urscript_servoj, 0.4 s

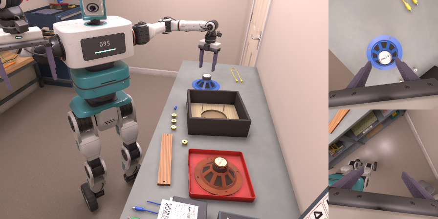R joints -2 120 36 116 -47 103 -139, 297 -325 360, 0 0 -100, 0 -100 0, 128. L joints 99 123 -91 98 -94 97 -101, 161 657 128, 0 1 -100, 97 25 0, 80. Torso joints 400. Base. Camera 1121 -373 717, -67 49 -55, 58 82 2
servoj([-0.0272, 2.0859, 0.6341, 2.0231, -0.8280, 1.8015, -2.4184]) # right
rq_move(0) # right
servoj([1.7277, 2.1515, -1.5890, 1.7183, -1.6435, 1.6905, -1.7604]) # left
rq_move(95) # left
set_torso([0.400])
set_base([0.000, 0.000, 0.0000])

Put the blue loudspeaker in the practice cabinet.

servoj([-0.0281, 2.0873, 0.6347, 2.0226, -0.8273, 1.8009, -2.4182]) # right
servoj([1.7207, 2.1412, -1.6296, 1.7023, -1.6442, 1.6431, -1.8663]) # left
set_base([0.000, 0.000, 0.0002])
